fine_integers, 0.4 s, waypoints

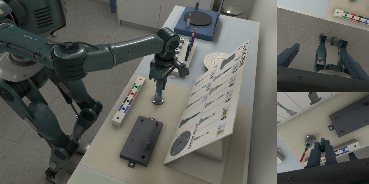R 557 -33 154, 0 1 -100, -24 -97 -1, 12. L 305 178 337, 0 0 -100, 0 -100 0, 110. Base. Camera 696 -703 803, -22 67 -70, 94 35 4
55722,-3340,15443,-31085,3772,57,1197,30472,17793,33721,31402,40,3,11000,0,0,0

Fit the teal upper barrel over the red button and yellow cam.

53694,4202,19001,-29544,10267,150,0,30474,17785,33725,31400,37,8,11000,3,-2,-1
